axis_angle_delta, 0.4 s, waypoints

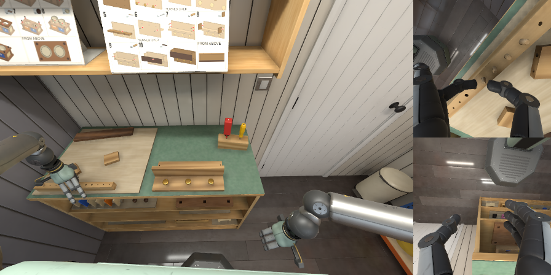R 260 -279 901, -1 0 -100, -20 98 0, 83, tips 0 -51 145, 23 50 147, 0 49 147, -23 50 147. L 450 666 924, -3 -4 -100, 78 63 -5, 16, tips 0 18 129, 23 -97 134, 0 -16 130, -23 -103 129. Base. Head 2 47. Camera 133 5 1641, 68 3 -73, 4 -100 0

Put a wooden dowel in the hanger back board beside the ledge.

right position: 0.0 0.0 0.0; gripper: 8.3; thumb: 0.0 0.0 0.0; index: 0.0 0.0 0.0; middle: 0.0 0.0 0.0; ring: 0.0 0.0 0.0
left position: 0.0 0.0 -1.0; rotation: 0.75 -0.40 -0.53 0.1; gripper: 1.6; thumb: 0.0 0.0 0.0; index: 0.0 -0.5 -0.5; middle: 0.0 0.0 0.0; ring: 0.0 0.0 0.0
base: 0.0 0.0 0.0
head: -0.1 0.0
